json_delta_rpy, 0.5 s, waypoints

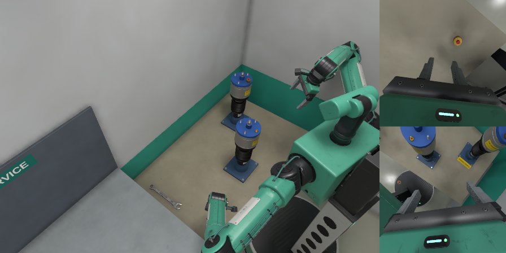R 348 -98 1158, 28 20 -94, 86 -49 15, 110. L 248 470 707, 11 2 -99, -59 81 -5, 42. Base. Camera -193 844 2091, 56 -34 -76, -55 -83 -4

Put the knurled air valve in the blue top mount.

{"right": {"position": {"x": -0.1, "y": -0.4, "z": 0.0}, "rotation": {"roll": 0.2, "pitch": 0.4, "yaw": 0.0}}, "left": {"position": {"x": -51.3, "y": 4.2, "z": -25.0}, "rotation": {"roll": -1.1, "pitch": 6.7, "yaw": 7.2}}, "base": {"forward": 0.6, "left": -0.6, "turn_left": 0.0}}
